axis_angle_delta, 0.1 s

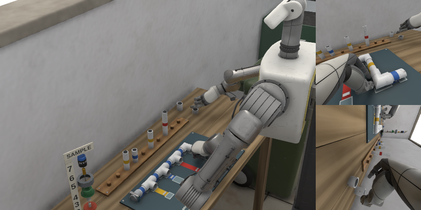R 571 -456 63, 83 -11 -55, 14 99 0, 37, tips 13 14 134, 16 87 135, 7 47 80, -11 43 71. L 377 -78 32, -5 -40 -91, -99 13 0, 3, tips 16 -37 134, 17 -65 135, 7 -47 80, -11 -43 72. Base. Camera -135 1336 1245, 40 -75 -52, -89 -45 -4

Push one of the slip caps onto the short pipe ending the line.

right position: 0.0 0.0 0.0; rotation: -0.21 -0.95 0.22 0.3; gripper: 3.7; thumb: 0.0 0.0 0.0; index: 0.0 0.0 0.0; middle: -0.1 0.1 -0.1; ring: 0.0 0.0 0.0
left position: 0.0 0.0 0.0; gripper: 0.3; thumb: -0.1 0.1 0.0; index: 0.0 -0.1 0.0; middle: 0.0 0.0 0.0; ring: 0.0 0.0 0.0
base: 0.0 0.0 0.0
